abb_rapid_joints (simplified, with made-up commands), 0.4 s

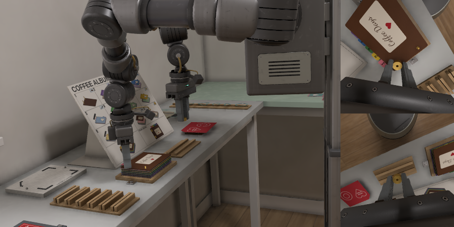R joints 99 28 -114 134 -70 -8 -145, 376 -197 123, 0 0 -100, 37 93 0, 21. L joints 98 -4 -132 90 -48 9 -154, 501 39 48, 0 0 -100, -38 92 0, 21. Torso joints 764. Base. Camera 42 1255 499, 24 -94 -24, -97 -23 -8
T_ROB_R: MoveAbsJ [98.6,28.2,-113.6,133.9,-70.3,-7.6,-145.4], v10, fine, tool0;
T_ROB_R: g_MoveTo 20.9;
T_ROB_L: MoveAbsJ [98.4,-3.7,-132.0,89.6,-47.7,8.8,-154.1], v10, fine, tool0;
T_ROB_L: g_MoveTo 21.1;
Set_torso [763.8];
Set_base [0.0,0.0,0.0];

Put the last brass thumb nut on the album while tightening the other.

T_ROB_R: g_MoveTo 18.0;
T_ROB_L: MoveAbsJ [96.2,-1.9,-127.4,88.8,-52.6,7.0,-132.2], v50, fine, tool0;
T_ROB_L: g_MoveTo 32.1;
